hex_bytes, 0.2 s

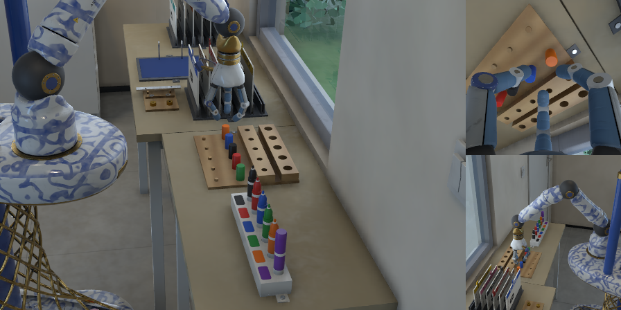R 4 782 1604, -1 100 0, 88 1 48, 39, tips 0 -27 146, 24 14 147, -24 14 147. Base. Camera 867, 1 49 87, 100 -3 0

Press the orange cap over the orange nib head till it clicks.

8A383E8CB80A7F087CB94800800800800800800800800800800800800
